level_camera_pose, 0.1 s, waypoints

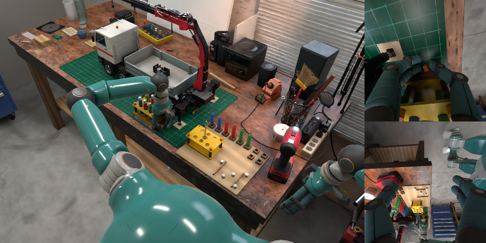R 341 746 478, -25 94 22, -67 0 -74, 110, tips 0 -64 146, 12 63 147, -12 63 147. L -79 895 919, 3 100 1, -84 3 -55, 13, tips 0 16 146, 12 -15 147, -12 -15 147. Base. Camera 1735, 0 69 73, 100 0 0
R585686370475594522433500426110t500500500i500500500m500500500 L480724480503600501416503445013t500500500i500500500m500500500 B500500500

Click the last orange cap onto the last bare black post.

R585687370475594522433500426109 L480724480503600501416503445003t500495500i500505500m500505500
